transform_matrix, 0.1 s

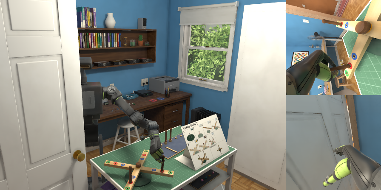R 392 -282 535, 70 51 -50, 69 -66 29, 96, tips 15 -12 123, 21 106 124, 4 106 125, -13 107 122, -28 104 102. L 709 438 150, 43 50 -75, -76 65 0, 3, tips 15 -33 124, 16 -57 125, 7 -45 63, -10 -43 56, -22 -42 51. Base. Camera 1803 33 886, -93 24 -27, 25 97 1
right matrix: 0.184 0.690 0.700 0.392 0.547 -0.663 0.510 -0.282 0.816 0.289 -0.500 0.535; gripper: 0.096; thumb: 0.015 -0.012 0.123; index: 0.021 0.106 0.124; middle: 0.004 0.106 0.125; ring: -0.013 0.107 0.122; little: -0.028 0.104 0.102
left matrix: -0.489 -0.762 0.425 0.709 -0.572 0.648 0.504 0.438 -0.659 0.003 -0.752 0.150; gripper: 0.003; thumb: 0.015 -0.033 0.124; index: 0.016 -0.057 0.125; middle: 0.007 -0.045 0.063; ring: -0.010 -0.043 0.056; little: -0.022 -0.042 0.051
base: 0.000 0.000 0.000

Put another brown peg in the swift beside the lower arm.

right matrix: 0.185 0.691 0.699 0.392 0.547 -0.663 0.510 -0.282 0.816 0.288 -0.501 0.535
left matrix: -0.489 -0.762 0.425 0.711 -0.571 0.648 0.504 0.437 -0.659 0.004 -0.752 0.146; gripper: 0.000; thumb: 0.016 -0.043 0.121; index: 0.017 -0.047 0.122; middle: 0.007 -0.044 0.063; ring: -0.010 -0.042 0.056
